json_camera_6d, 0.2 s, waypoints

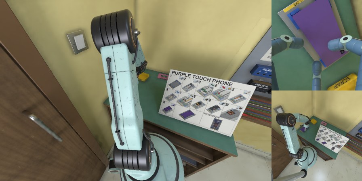R -55 -13 805, -30 60 74, -8 -79 61, 46, tips 0 -33 137, 26 15 132, -26 15 132. Base. Head -97 43. Camera 599, 0 -73 -68
{"arm": {"position": [-0.055, -0.013, 0.805], "rotation": [-0.949, -0.125, -0.288, -0.079, -0.792, 0.606], "gripper": 0.046, "thumb": [0.000, -0.033, 0.137], "index": [0.026, 0.015, 0.132], "middle": [-0.026, 0.015, 0.132]}, "base": [0.000, 0.000, 0.000], "head": [-1.698, 0.749]}

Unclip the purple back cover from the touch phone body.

{"arm": {"position": [-0.055, -0.014, 0.805], "rotation": [-0.950, -0.126, -0.287, -0.078, -0.792, 0.606], "gripper": 0.045, "thumb": [0.000, -0.032, 0.134], "index": [0.028, 0.016, 0.132], "middle": [-0.028, 0.016, 0.133]}, "base": [0.000, 0.000, 0.000], "head": [-1.697, 0.748]}
